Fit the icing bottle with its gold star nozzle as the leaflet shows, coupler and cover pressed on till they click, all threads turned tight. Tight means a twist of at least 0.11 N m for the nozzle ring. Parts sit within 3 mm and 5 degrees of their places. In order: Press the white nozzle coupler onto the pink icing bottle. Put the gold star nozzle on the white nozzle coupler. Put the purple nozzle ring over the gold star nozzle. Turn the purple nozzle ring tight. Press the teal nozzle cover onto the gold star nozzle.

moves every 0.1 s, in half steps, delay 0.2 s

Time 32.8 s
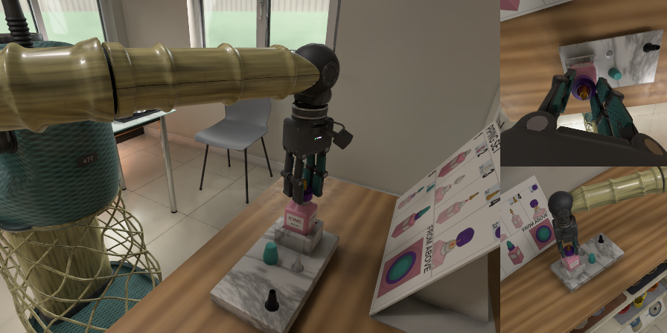C527 R522585388500600500410500456038e417523329

R501500502500606500500
R501500502500606500500
R501500502499606498500
R498500501499606498500
R498500501501606497500
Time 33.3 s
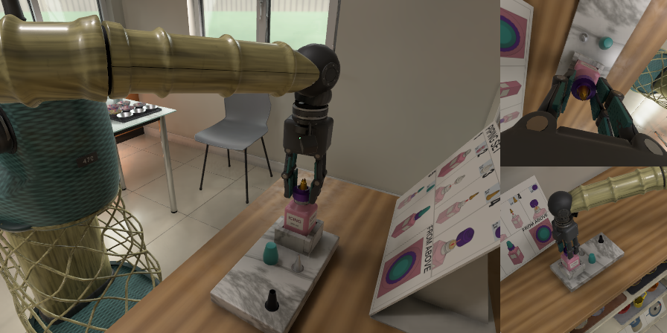C527 R522585388500600500414500552038e416516332

R500500500502606499500
R500500500500606500500e497460527
R501500502500606500500
R499500503500608500500
R498500501502610499500
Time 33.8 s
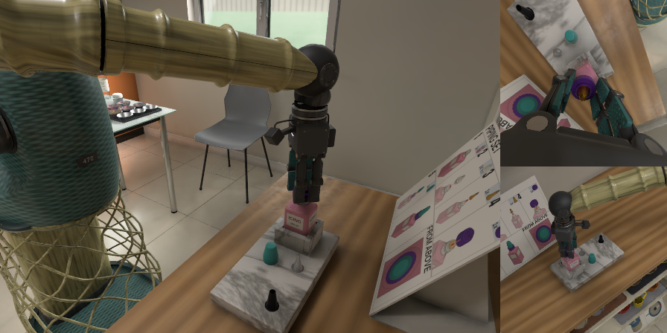C527 R522585388500600500487500599038e415506338

R498500501500610500500
R499500503500610500500e497456543
R501500502500612500500
R498500501500610500500
R500500500500610500500
